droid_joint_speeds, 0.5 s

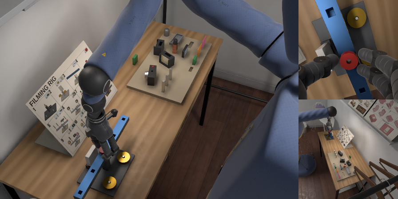R joints 107 2 -110 110 -66 10 23, 588 170 147, 0 -1 -100, -99 12 0, 32, tips 0 -28 177, 15 26 178, -15 27 178. Torso joints 713. Base. Camera 21 590 1156, 43 -52 -73, -77 -64 0

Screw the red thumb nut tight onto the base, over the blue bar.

[0.15, -0.06, -0.17, 0.02, 0.24, 0.09, -1.77, 0.79, 0.000, 0.000, 0.000, 0.000, 0.000, 0.000, 0.000, 0.000, 0.000, -0.002, 0.000, 0.000, 0.000]
